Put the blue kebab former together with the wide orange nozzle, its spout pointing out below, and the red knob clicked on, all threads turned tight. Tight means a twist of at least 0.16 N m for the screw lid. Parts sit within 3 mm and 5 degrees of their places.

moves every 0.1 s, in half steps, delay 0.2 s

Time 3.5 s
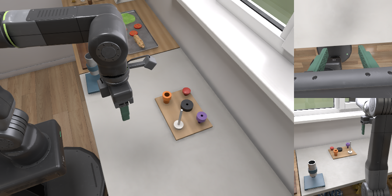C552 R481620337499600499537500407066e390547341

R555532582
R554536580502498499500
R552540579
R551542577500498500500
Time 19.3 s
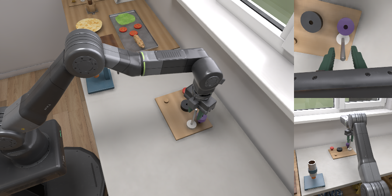C552 R545671362500600500562500422027e456587358

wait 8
R497474500500496500500
R494448502500490500500
R484422508500482500500
R470410517500476500500
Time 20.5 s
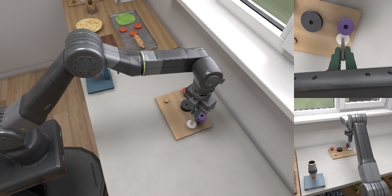C552 R545670362500600500563500422009e455587357

R452408527500476500500
R437416537500476500500
R426428543500476500500
R419438546500478500500
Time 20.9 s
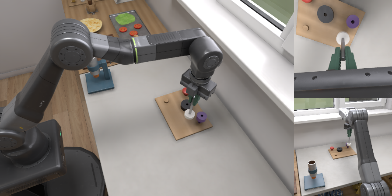C552 R539652365500600500574500433009e447578358

R416446549500480500500
R413454552500482500500
R408462553500484500500
R408466553500484500500
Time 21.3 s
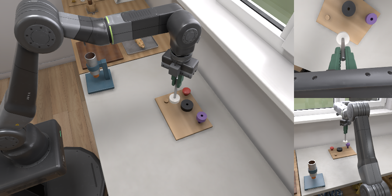C552 R522638375501600500585500447009e431566360

R407470554500486503500
R407474554500486503500
R407478554500486500500
R404478554500488500500
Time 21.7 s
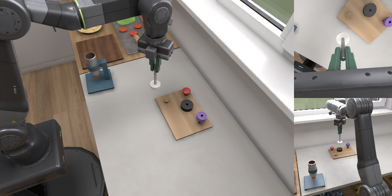C552 R503631387500600500590499457009e415557360

R404480554501490502500
R405482555501490502500
R405484555500490500500
R404484554500488500500
